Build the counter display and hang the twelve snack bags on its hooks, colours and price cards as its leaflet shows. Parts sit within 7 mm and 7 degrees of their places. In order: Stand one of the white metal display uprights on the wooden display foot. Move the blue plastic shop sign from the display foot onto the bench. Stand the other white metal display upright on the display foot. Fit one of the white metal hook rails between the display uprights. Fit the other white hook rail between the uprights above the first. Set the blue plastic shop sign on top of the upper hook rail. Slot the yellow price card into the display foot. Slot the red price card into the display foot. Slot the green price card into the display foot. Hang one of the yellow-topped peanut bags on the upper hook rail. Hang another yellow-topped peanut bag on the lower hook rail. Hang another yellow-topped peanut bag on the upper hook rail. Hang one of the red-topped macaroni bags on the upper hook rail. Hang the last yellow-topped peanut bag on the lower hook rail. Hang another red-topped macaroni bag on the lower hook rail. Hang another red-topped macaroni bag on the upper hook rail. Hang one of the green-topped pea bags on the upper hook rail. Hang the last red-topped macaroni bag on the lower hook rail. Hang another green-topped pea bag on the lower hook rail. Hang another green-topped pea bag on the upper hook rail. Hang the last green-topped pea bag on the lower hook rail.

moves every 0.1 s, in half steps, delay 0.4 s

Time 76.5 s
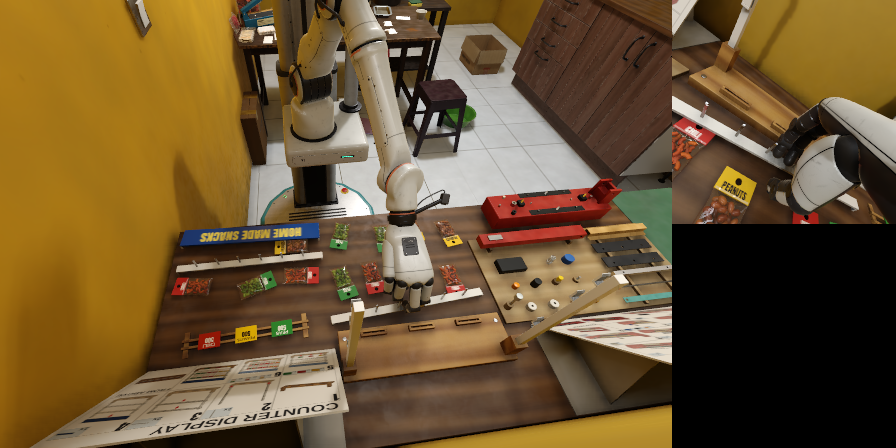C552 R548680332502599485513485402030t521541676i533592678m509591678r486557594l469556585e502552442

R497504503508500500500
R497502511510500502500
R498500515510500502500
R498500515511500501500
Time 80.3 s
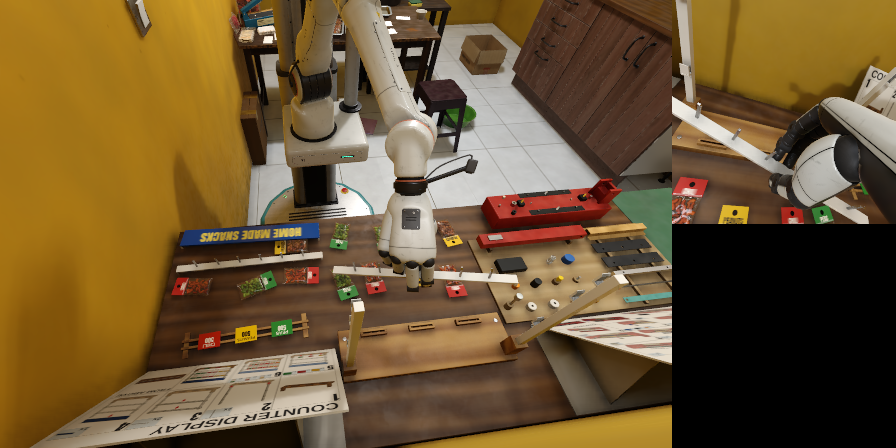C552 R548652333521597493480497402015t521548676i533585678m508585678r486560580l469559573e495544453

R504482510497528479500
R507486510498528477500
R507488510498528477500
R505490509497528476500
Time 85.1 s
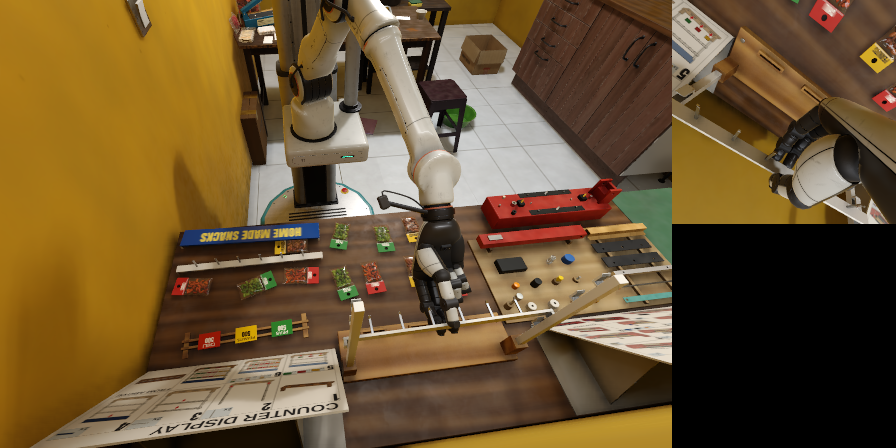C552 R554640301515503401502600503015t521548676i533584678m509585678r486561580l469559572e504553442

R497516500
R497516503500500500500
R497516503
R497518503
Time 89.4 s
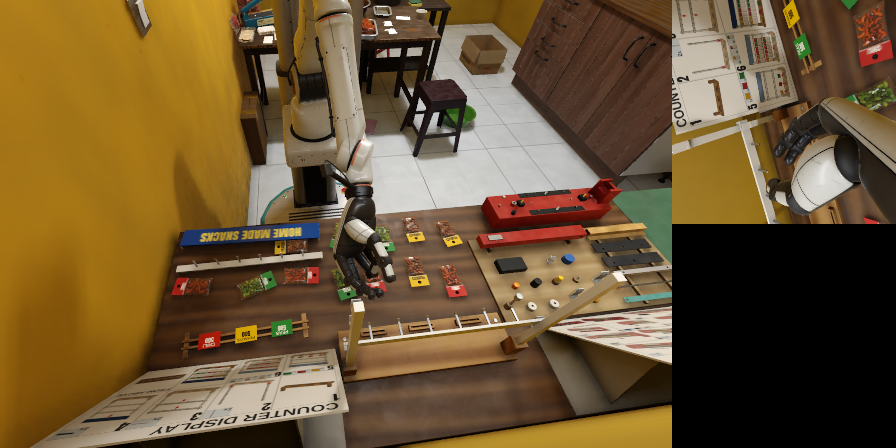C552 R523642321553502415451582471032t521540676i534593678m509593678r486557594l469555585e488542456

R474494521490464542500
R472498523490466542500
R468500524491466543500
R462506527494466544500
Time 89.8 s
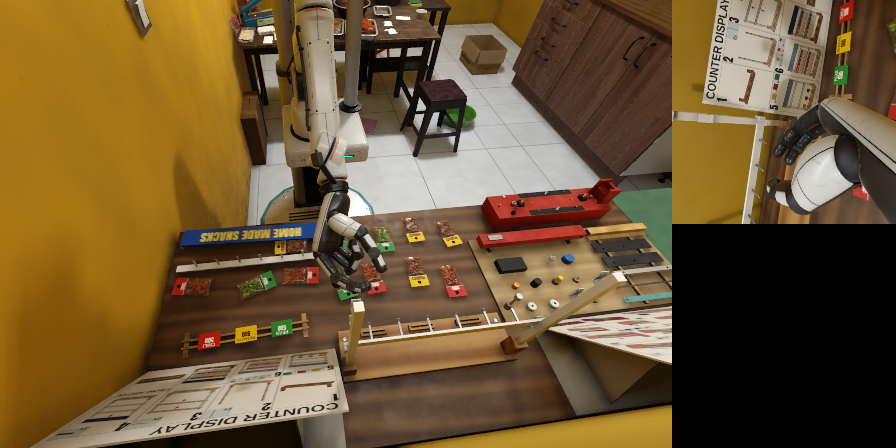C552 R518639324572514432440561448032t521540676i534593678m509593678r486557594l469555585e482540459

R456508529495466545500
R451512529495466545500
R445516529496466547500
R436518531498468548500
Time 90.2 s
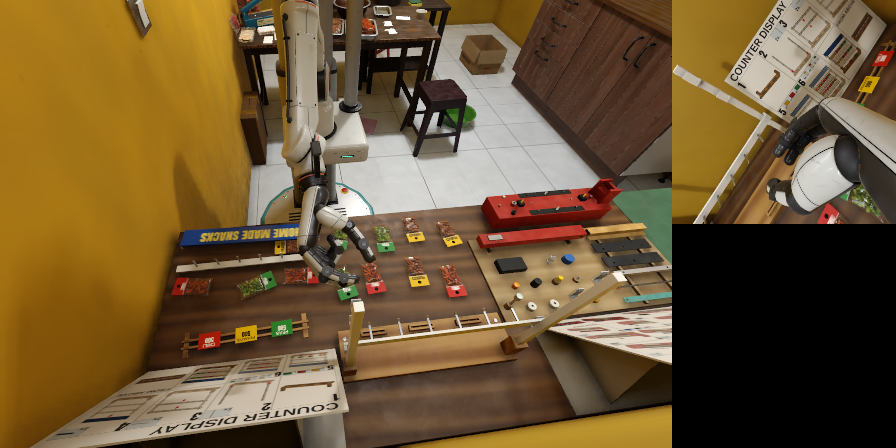C552 R512640329580535451440536428032t521540676i534593678m509593678r486557594l469555585e479539462

R432518532498468548500
R425522533499468547500
R419524533501470548500
R411526533502470550500
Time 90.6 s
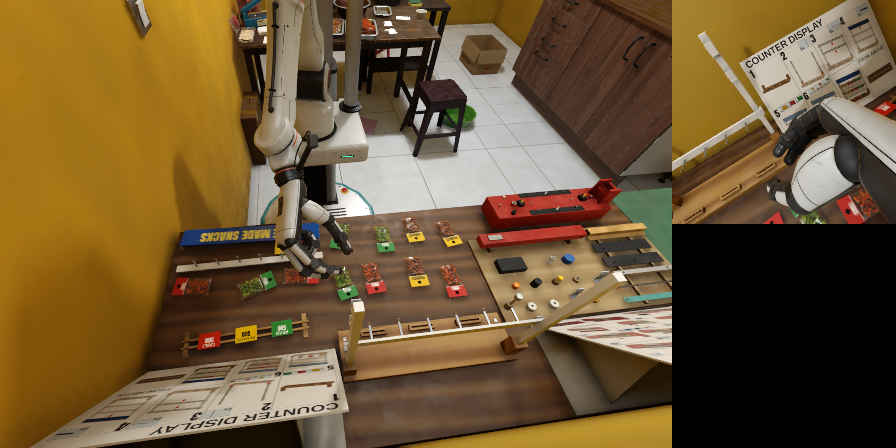C552 R501644336573561470453513413032t521540676i534593678m509593678r486557594l469555585e475538465

R406526534503470548500
R399530535506470548500
R395534536508470547500
R396542535508472544500
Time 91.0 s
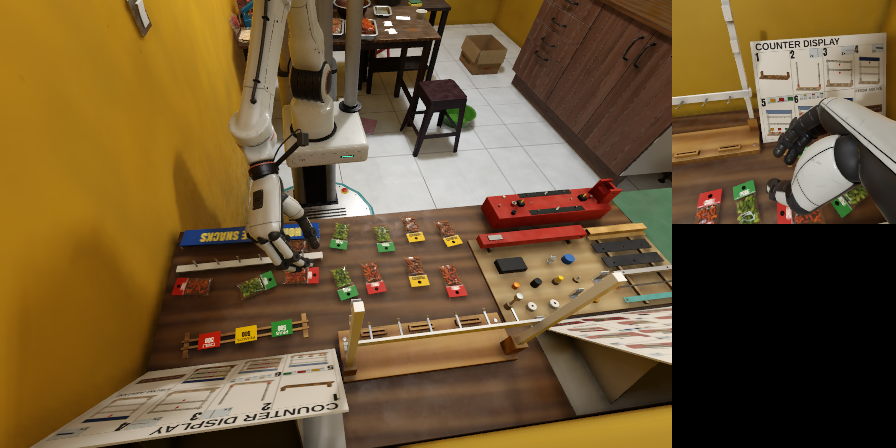C552 R483651344552584483473497404032t521540676i534593678m509593678r486557594l469555585e473538467

R407552531508474539500
R431560522507480529500
R460562512504488516500
R484540506502496509500
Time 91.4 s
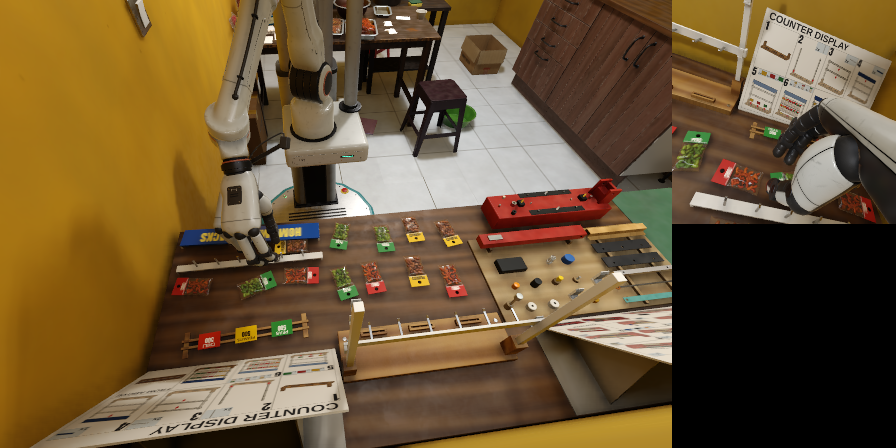C552 R459658351521598494497494400032t521540676i534593678m509593678r486557594l469555585e470538467

hold
R503496500499500501500
hold
hold
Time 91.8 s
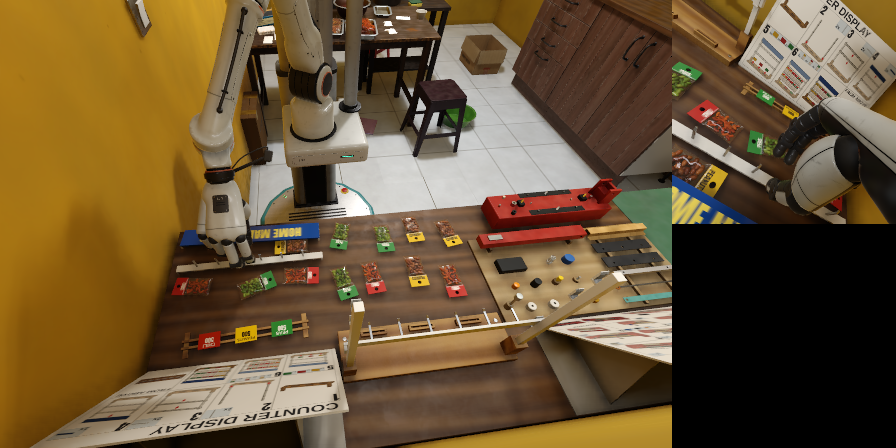C552 R442670356501600500513499401032t521540676i534593678m509593678r486557594l469555585e465541461

hold
hold
hold
R503500500
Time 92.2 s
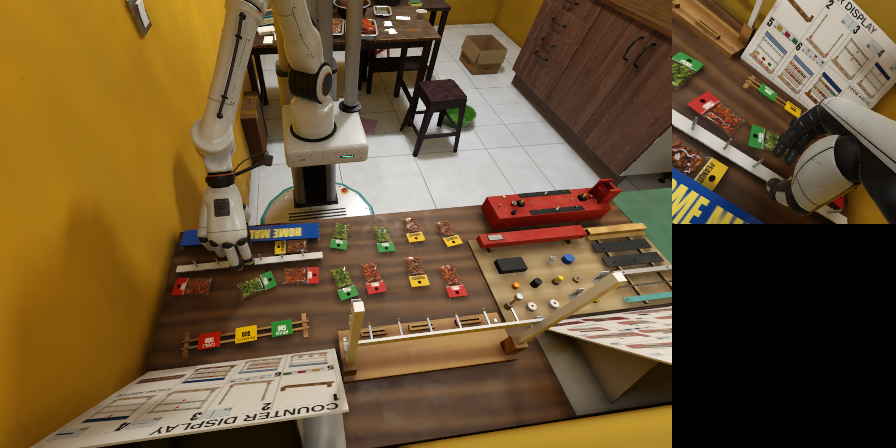C552 R441672356499600500513500401032t521540676i534593678m509593678r486557594l469555585e465541460

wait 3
R500516503
R500536503
R499542501
R499536501
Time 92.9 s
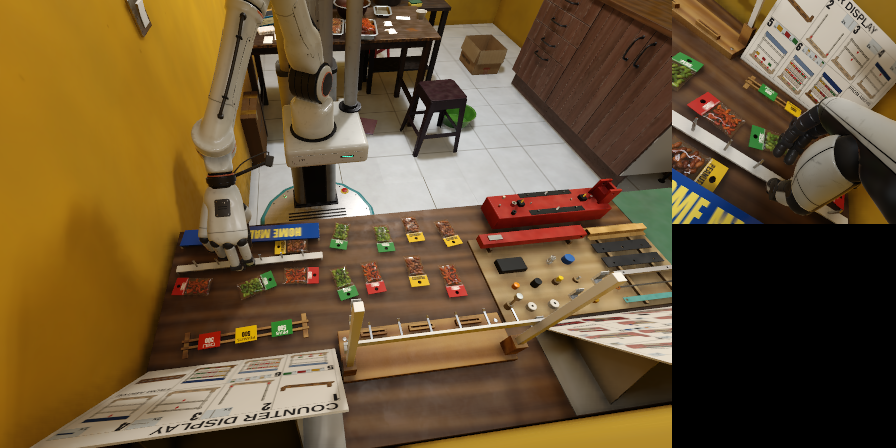C552 R442672356499600500513500401032t521540676i534593678m509593678r486557594l469555585e465541460

R500526503
R501516501
R501506501
hold
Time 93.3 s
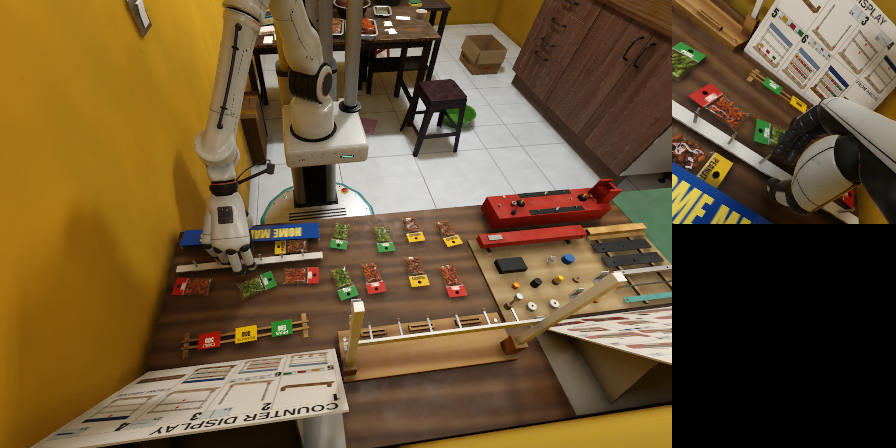C552 R441680356499600500513500401032t521540676i534593678m509593678r486557594l469555585e463543456

hold
hold
Rt500502500i500498500m500497500
Rt500505500i500496500m500495500
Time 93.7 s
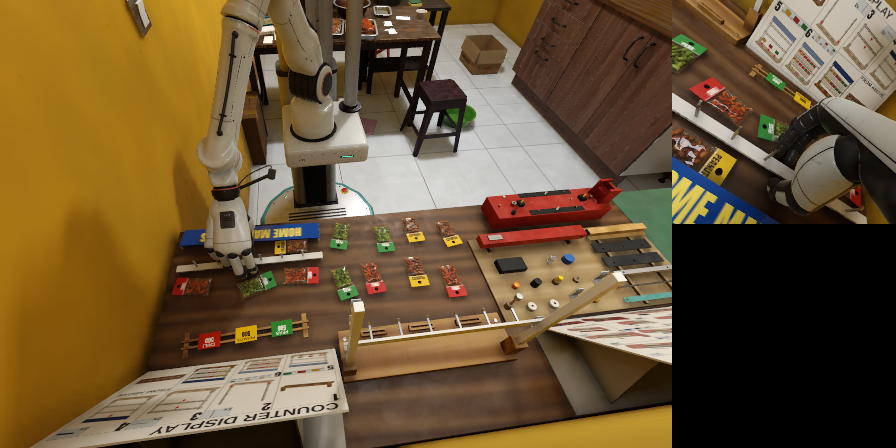C552 R442683356499600500513500401032t521540676i534593678m509593678r486557594l469555585e462544453

Rm500495500
Rt500504500i500496500m500495500
Rt500504500i500496500m500495500
Rt500504500i500496500m500500499
Rt500501500i500496500m500502500
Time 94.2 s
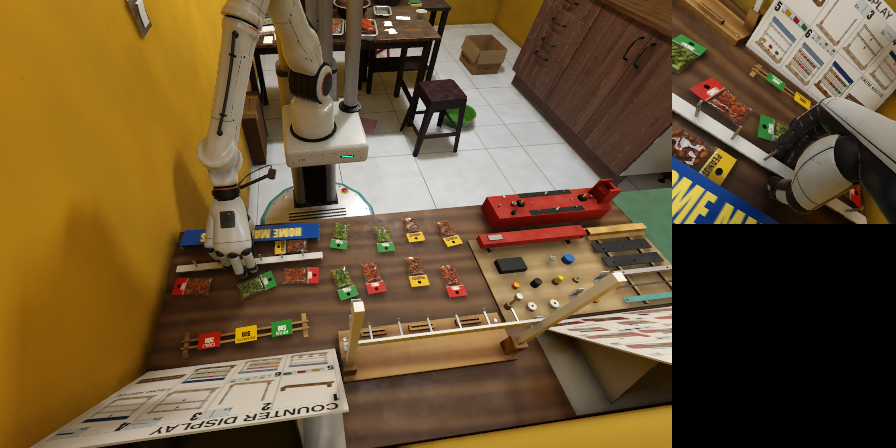C552 R442683356499600500513500401027t522542676i534591678m509590678r486557594l469555585e462544453

Rt500499500i500496500
Rt500503499i500499500m500498500
Rt500510498i499498499m500495499r500501497l501501497
Rt501515496i499496498m500493498r500500496l501501496
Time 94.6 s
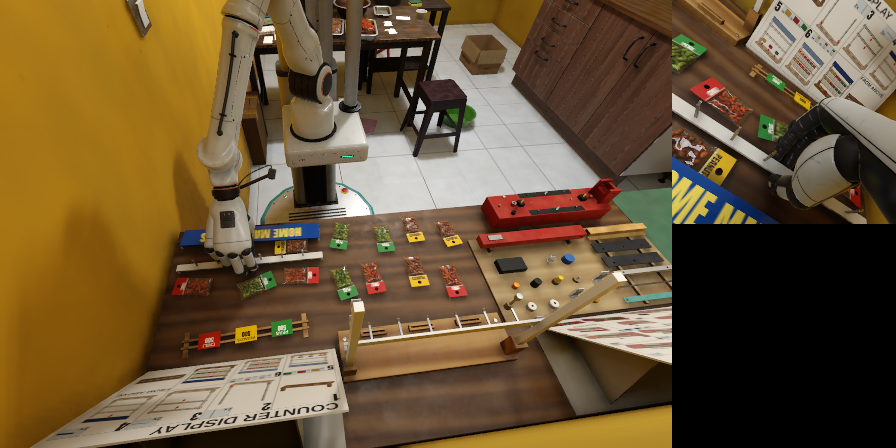C552 R442683356499600500513500401018t522547677i534586678m509586678r486557594l469555585e462544453

Ri499494498m500494498r500500496
Rt501513496i499493498m499493497r500500496l501501496
R500492500r500500496
R500484500r500500496l501501497
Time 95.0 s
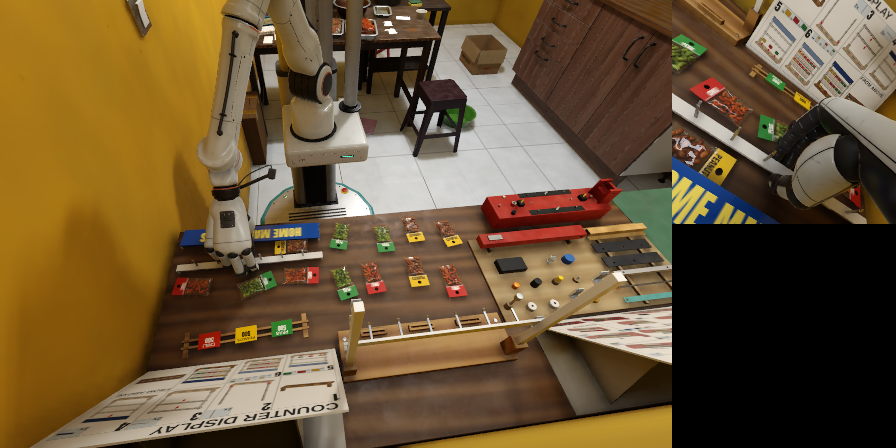C552 R442683356499600500513500401016t522548677i534585678m509586678r486557592l470556583e462544453

R501474501r499501496l500501497
R500466503
R500456503r500501496l500501497
R504450499499500499500
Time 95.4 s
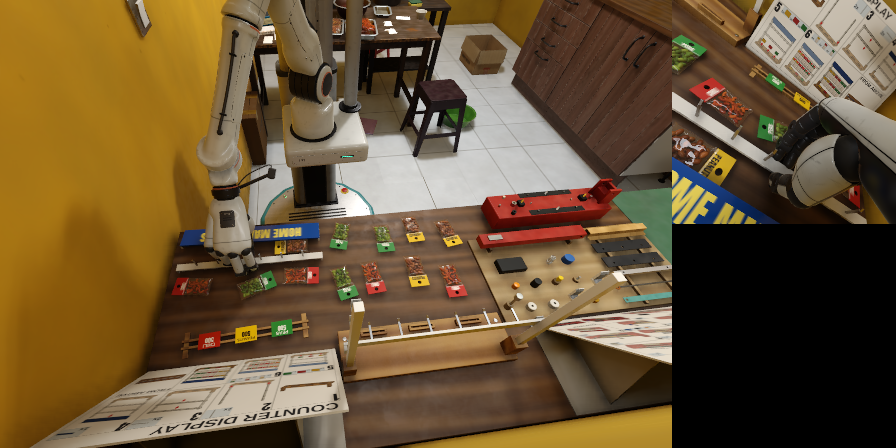C552 R442682356499600500513500401015t522549676i534585678m508585678r486557587l470557578e462544454

R527450489495496491500r500501497l500501497
R555456477491490484500
R572458469487486480500r499502499
R582460466484486477500
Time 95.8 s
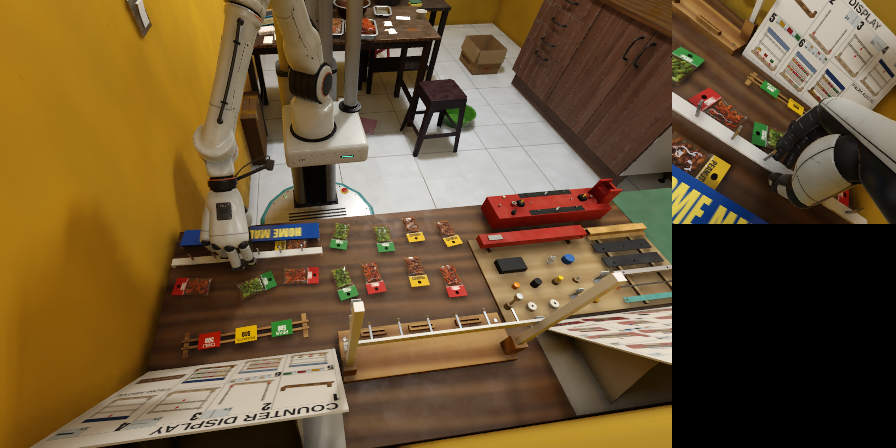C552 R442674356499600499513499401015t522549676i534585678m508585678r486558582l470558575e464542458

R585458463480486475500
R584458464477486475500r500502499
R579454466476486476500
R577452465473486476500
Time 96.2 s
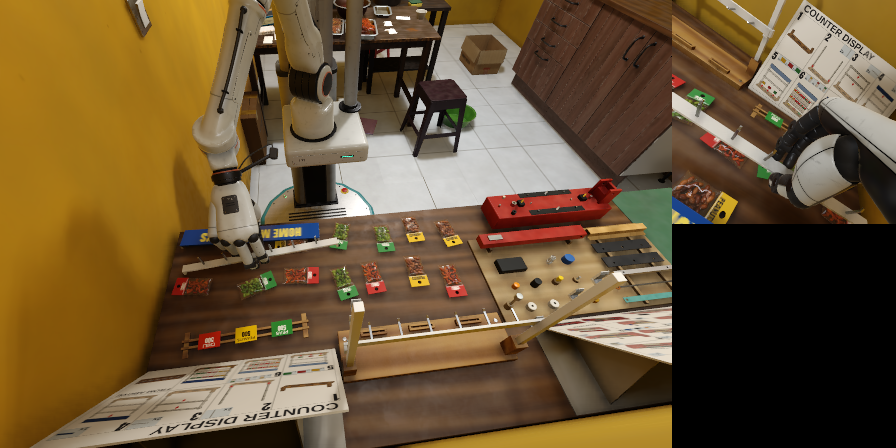C552 R455665351511599492520490403015t522549676i534585678m508585678r486559580l469559573e466540461

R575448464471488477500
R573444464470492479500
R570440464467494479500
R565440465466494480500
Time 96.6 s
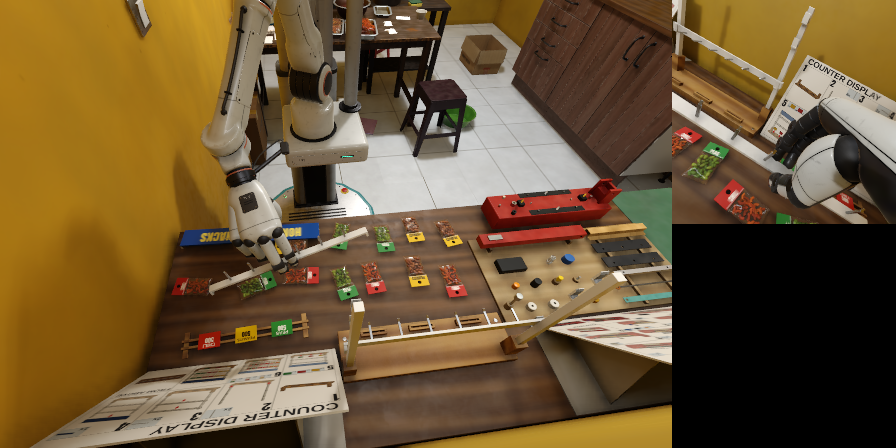C552 R474655342529593479527471408015t522549676i534585678m508585678r486561580l469559572e468540460

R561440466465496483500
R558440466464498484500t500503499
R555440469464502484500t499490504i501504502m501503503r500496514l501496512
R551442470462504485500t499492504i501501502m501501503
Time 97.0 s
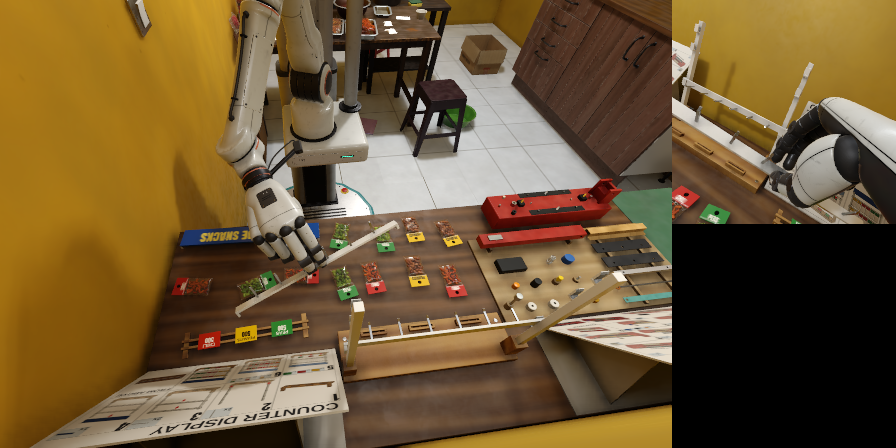C552 R489644335543583464528451418011t522551676i533583677m508583677r486561579l469559572e469541458

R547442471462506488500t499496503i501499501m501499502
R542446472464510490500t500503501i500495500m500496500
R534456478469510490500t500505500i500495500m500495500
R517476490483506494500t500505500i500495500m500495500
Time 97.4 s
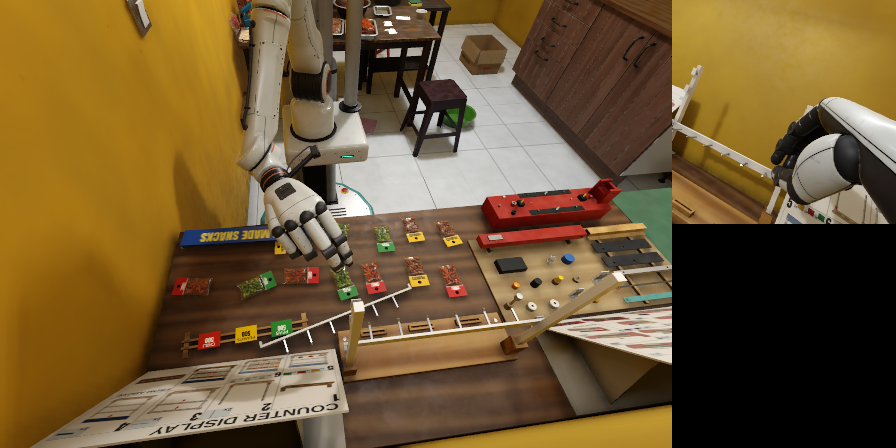C552 R504628325552564444521426436004t522556675i533581677m509580677r486558587l470556579e472542455

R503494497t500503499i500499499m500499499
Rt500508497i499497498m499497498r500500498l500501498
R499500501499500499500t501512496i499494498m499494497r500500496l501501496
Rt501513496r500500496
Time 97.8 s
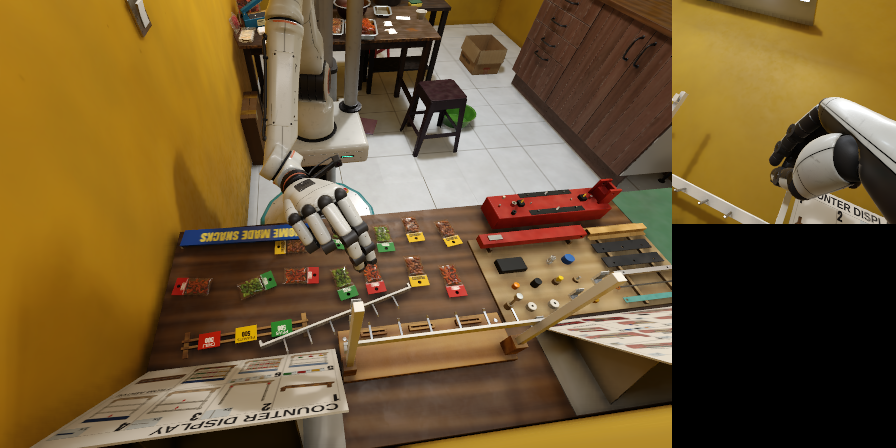C552 R512617320552547429513413452000t522556677i534577678m509577678r486557593l470555584e475543451

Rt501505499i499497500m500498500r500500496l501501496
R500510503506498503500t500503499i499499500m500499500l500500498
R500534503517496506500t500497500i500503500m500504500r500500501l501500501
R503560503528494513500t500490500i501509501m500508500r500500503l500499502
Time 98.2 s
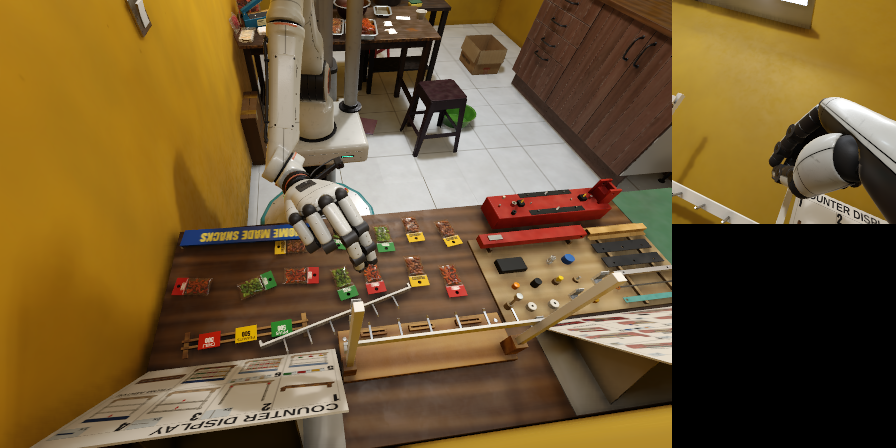C552 R513616319552544427512412454000t521561676i534574677m508574677r486557590l470556581e475544450

R507580502536492516500t500489501i501509501m500509501l499500504
R508588503542492519500t500491501i500506500r500500503l500500503
R504592507546492523500r500500503
R495590510543496526500l501499502
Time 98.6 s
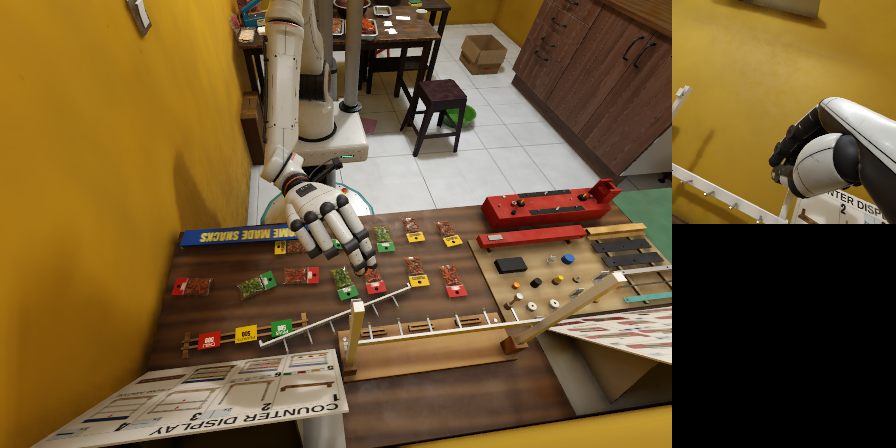C552 R513622319552552433516417447000t521560676i534576678m509576677r486557589l470556580e475544450

R484588509540500532500
R476584506535504536500
R466580501531508540500
R465572497521508538500
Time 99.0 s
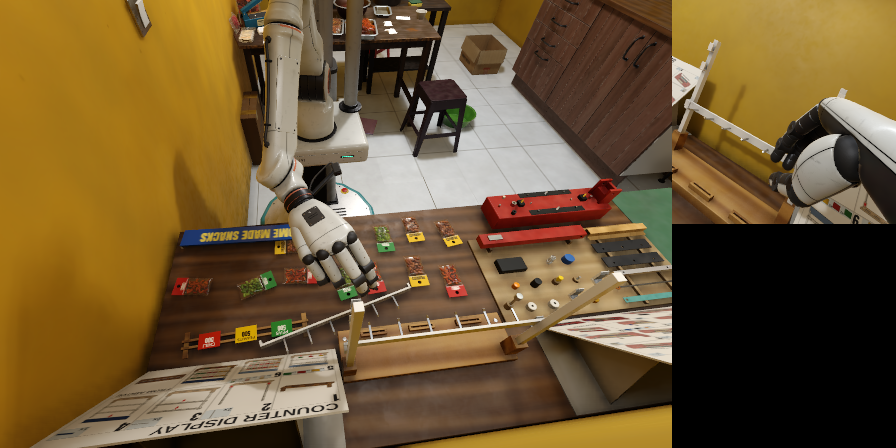C552 R514643321546578456531440426013t521549677i534584678m509584678r486557593l470556584e475545447

R471560492513506532500
R482540495506506522500
R493514498
hold
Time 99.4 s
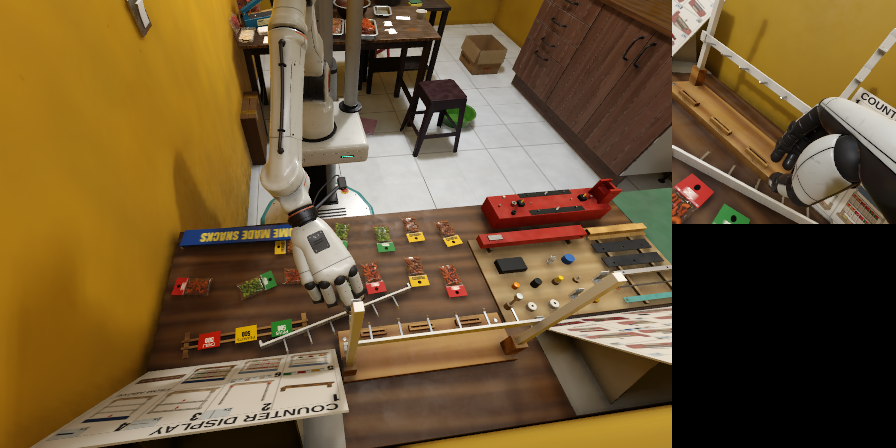C552 R507664322521595477540470413014t521549677i534584678m509584678r486557593l470555585e476547443

hold
hold
hold
hold
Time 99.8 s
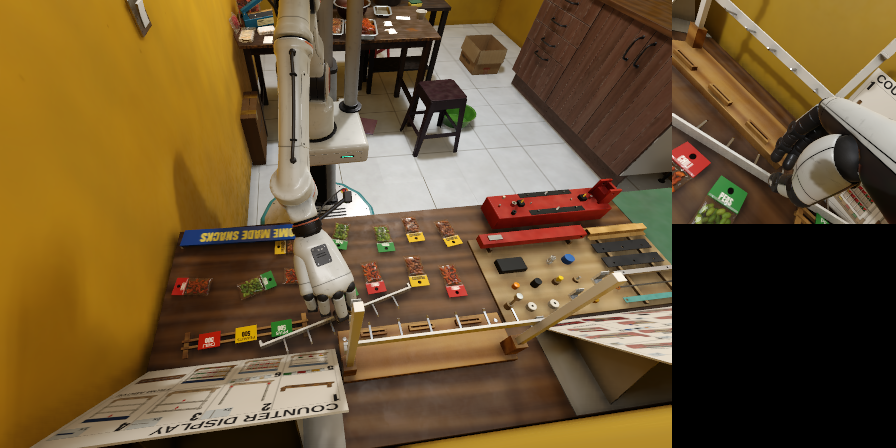C552 R503671321509598481541479411014t521549677i534584678m509584678r486557593l470555585e478550440

R497498503
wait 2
R500498503501500501500
hold
R500502500
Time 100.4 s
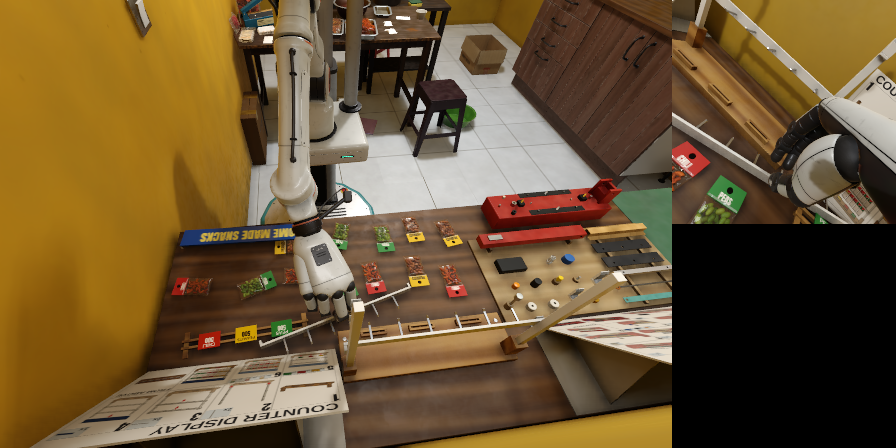C552 R503671321509598480541479411014t521549677i534584678m509584678r486557593l470555585e478549440

R503516494
R508532490
R507538493
R501534499
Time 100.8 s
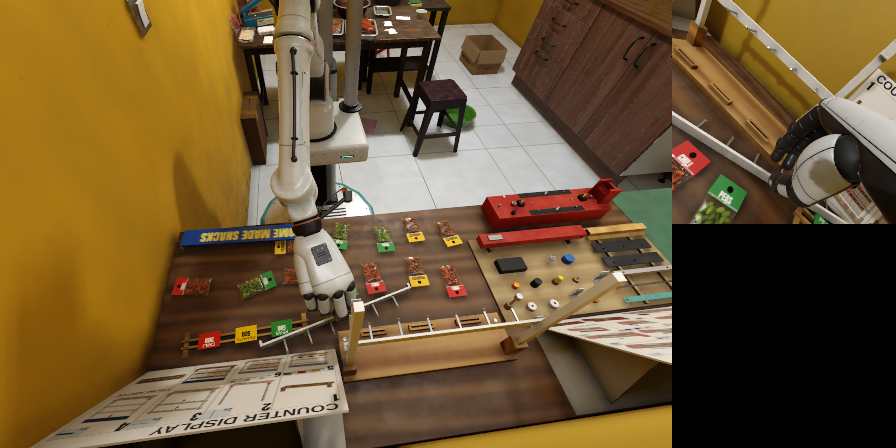C552 R503671321508598481541479411014t521549677i534584678m509584678r486557593l470555585e478549440

R499524501
R499516501
R500508503
hold
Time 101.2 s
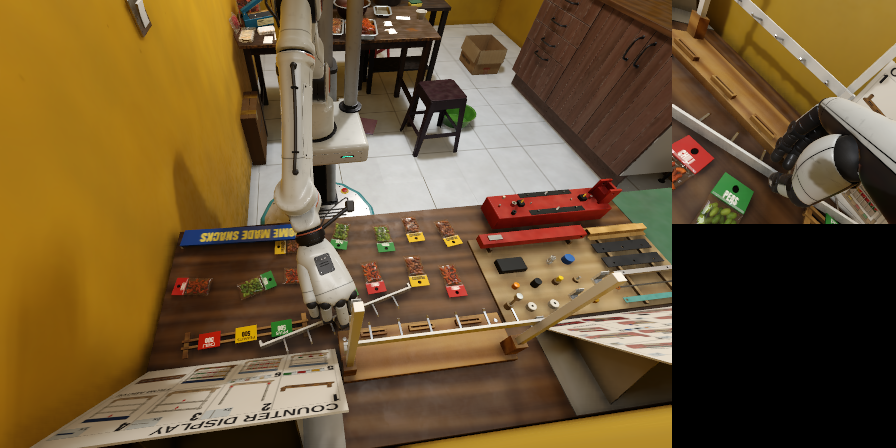C552 R504679319508598482541480411014t521549677i534584678m509584678r486557593l470555585e479552436

hold
R500498500
Rt500503500i500497500m500497500
Rt500506500i500495500m500494500
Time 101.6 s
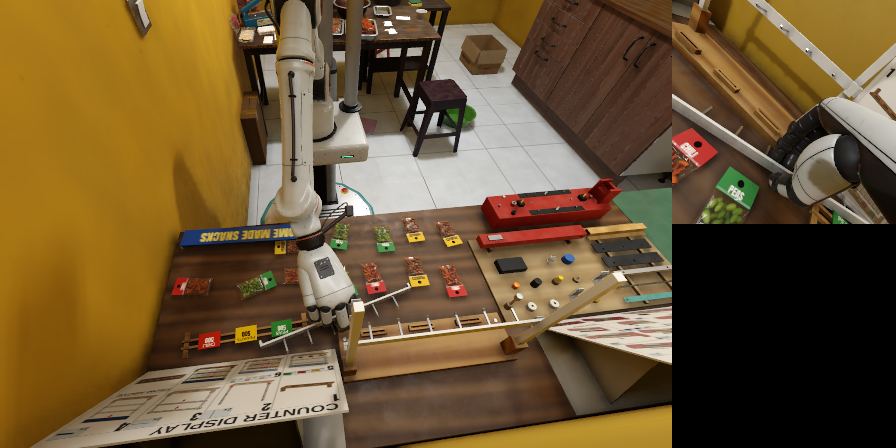C552 R504682319508598481541480411014t521549677i534584678m509584678r486557593l470555585e479554433

Ri500495500
Rt500505500i500494500m500494500
Rt500505500i500499500m500499500
Rt500505498i499497499m500497498l500500499
Rt501512495i498495497m500494496r500500496l500500497
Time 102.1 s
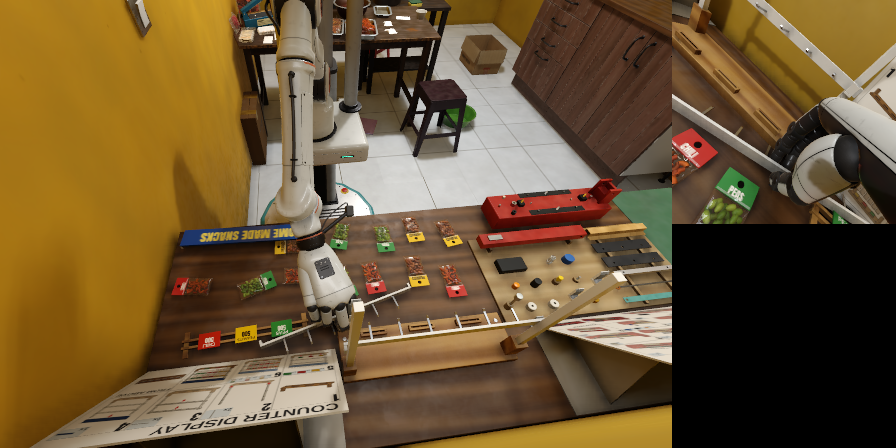C552 R504682319508598481541480411011t521550677i534582678m509582678r486557593l470555585e479554433

Rt502516493i498492496m500491495l501501496
Rt502516494i498493497r500500496l501501496
R499490501m499493497r500500496l501501496
R499482501t501515495r500500496
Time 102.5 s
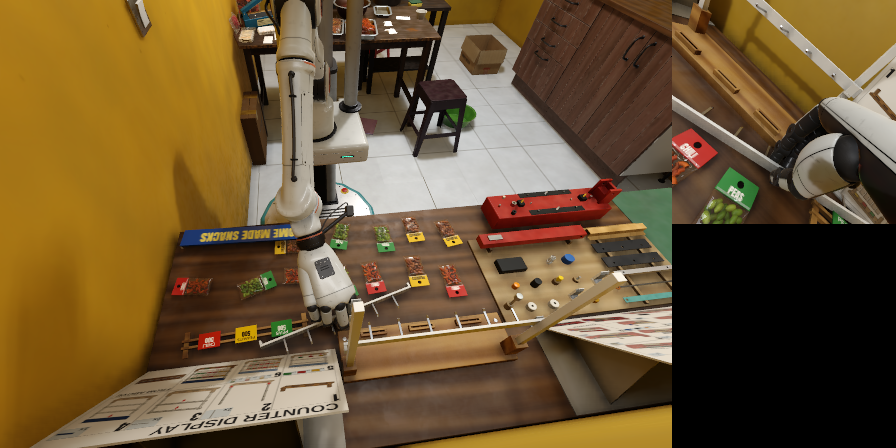C552 R504682319508598481541480411003t521555677i534579679m509578679r486557593l470555585e479554433

R499476501r499501496l501501497
R500472503r499501496l500501497
R504458504
R509446510r500501496l500501497
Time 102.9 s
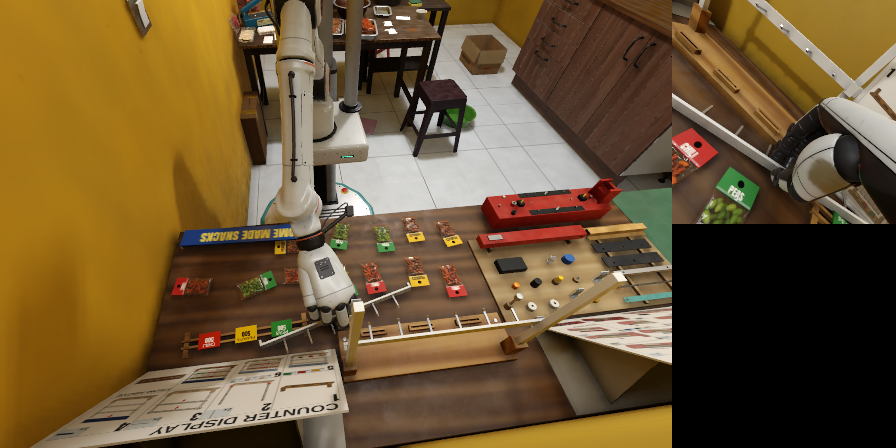C552 R504682319508598481541480411000t522556676i533578677m509577678r486557588l470556579e479554433

R528436528500504503500
R549430545498510504500r500502498l500501498
R561436547497518506500
R566452543500526506500i499493498r499502499l500501499
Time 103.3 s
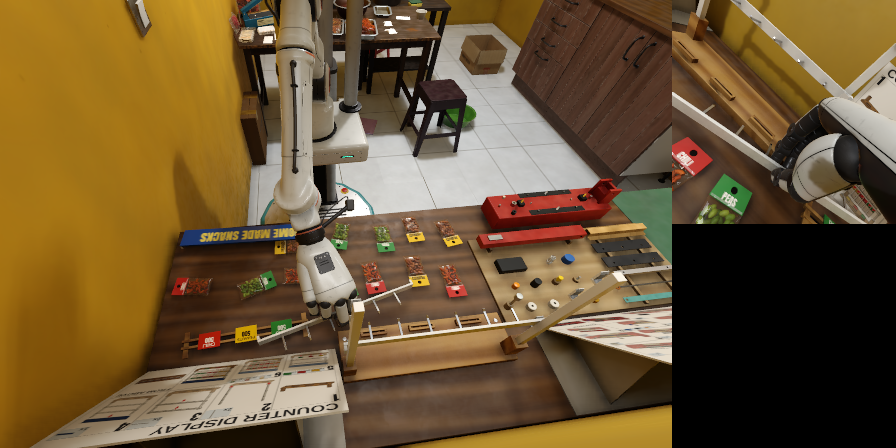C552 R505675319508598481541479411000t521556676i533578678m509577678r486558583l470558576e479551437

R572478532506530503500
R578502521508528500500
R583530508511522501500
R587546494513514499500
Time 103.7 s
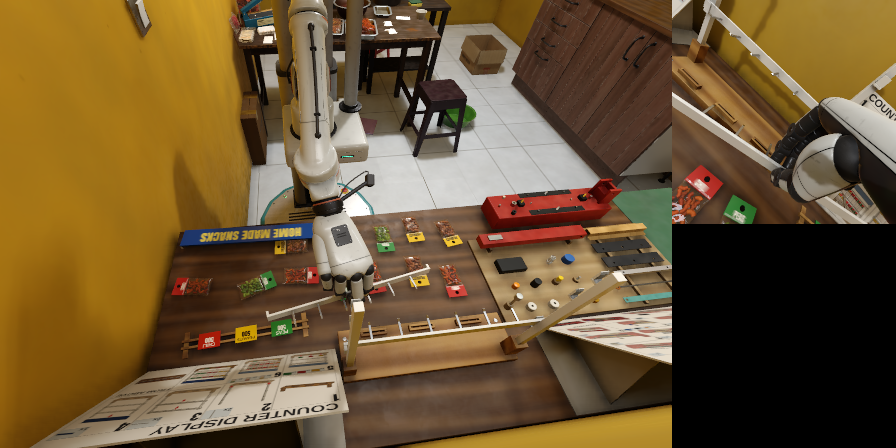C552 R513661327504598479534478408000t521556676i533578678m509577678r486559580l469559573e483543451

R582558483510504499500
R573560477506498497500
R552556480
R530544486500498497500
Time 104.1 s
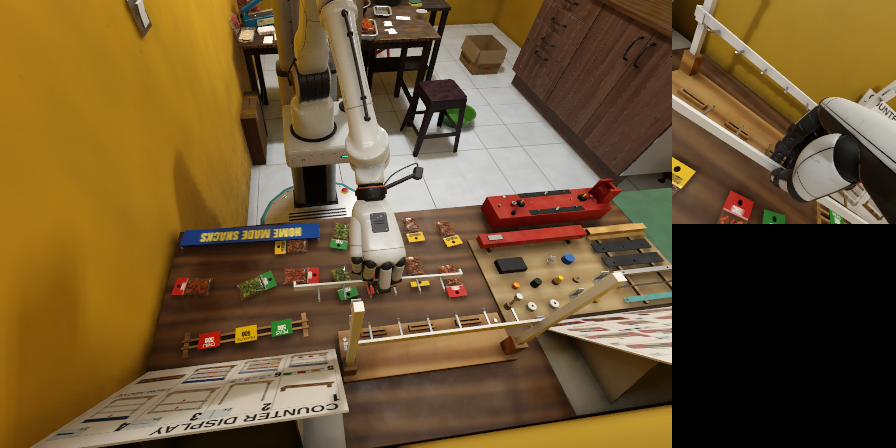C552 R530660331500599483514484402000t521556676i533578678m509577678r485560580l469560573e491543453

R513522494499498496500
R503502497497498497500
hold
hold
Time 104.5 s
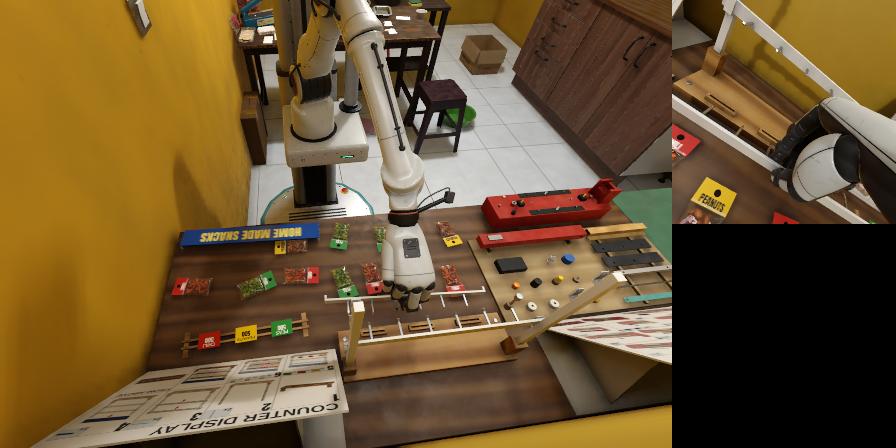C552 R546675328499599490513490401000t521556676i533578678m509577678r485560580l469560573e500552441

hold
hold
R496498501
R496496501
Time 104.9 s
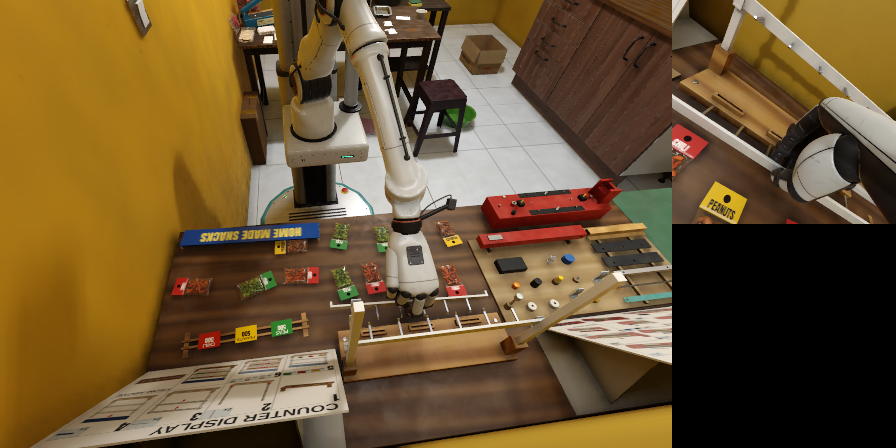C552 R548678327501599490514490401000t521556676i533578678m509577678r485560580l469560573e502554439

hold
hold
hold
R497508500499498499500
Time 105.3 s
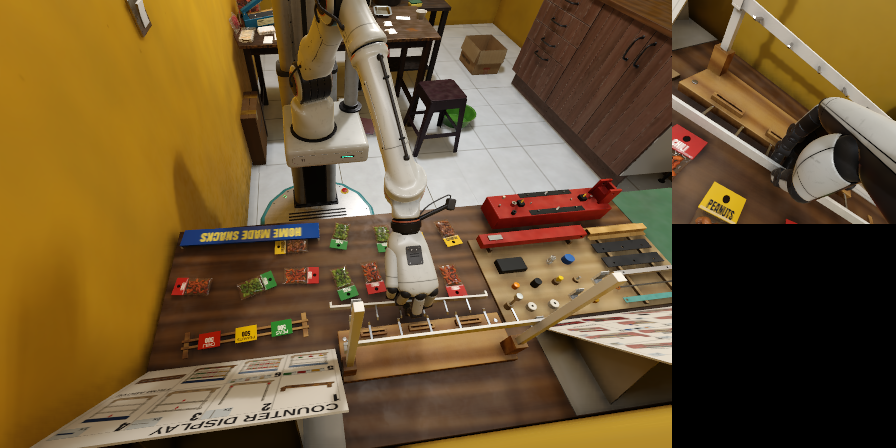C552 R548678327501599489514489402000t521556676i533578678m509577678r485560580l469560573e502554439

R499518499500498497500
R500520500502498496500
R500514500499496496500
R499510501
R499506501
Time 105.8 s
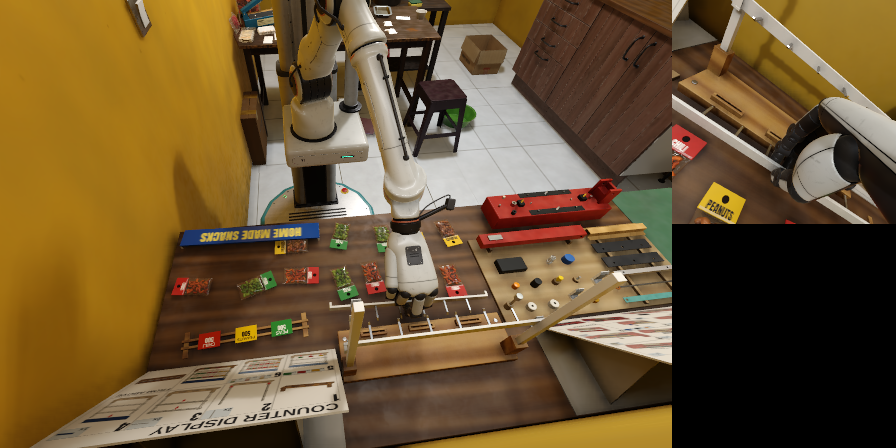C552 R548678327501599489514489402000t521556676i533578678m509577678r485560580l469560573e501554439

hold
hold
R500498503501504501500t501511497i499495498m500495498r500501499
R500498506504506504500t500504499i500498499m500498499
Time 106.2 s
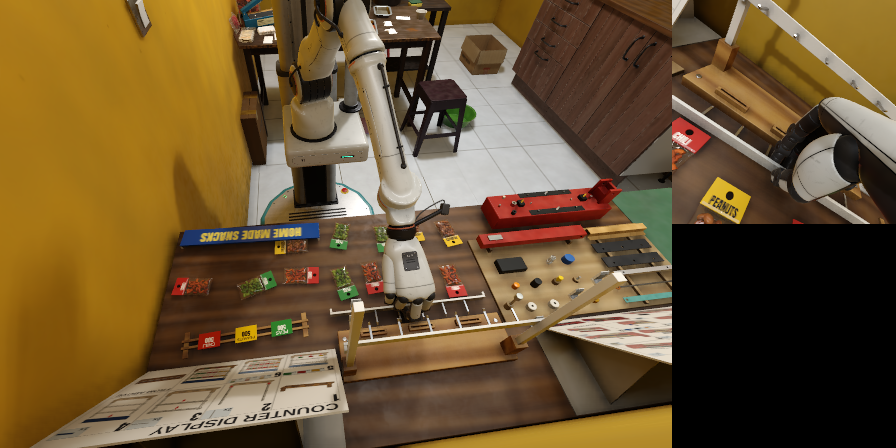C552 R548683326504599489516489402000t521556676i533578678m509577678r485560580l469560573e502556436

R498498507504504504500t500499500i500501500m500501500r500499500
R498496507503502503500t500499500i500501500m500501500r500499500
R498494507t500498500i500502500m500501500
R497490508t500497500i500502500m500502500
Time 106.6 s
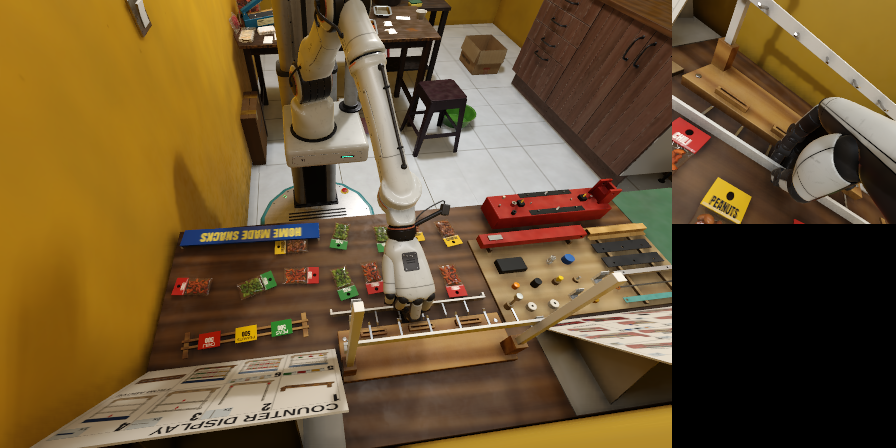C552 R548683326503599490515489402000t521556676i533578678m509577678r485560580l469560573e502556436

R495490513t500494500i500505500m500506499r500500502l500499502
R497490514t500489500i500510500m500513499r500499505
R498492515t500489500i500511500m500512500l501497507
R496492517r500498509l501499504
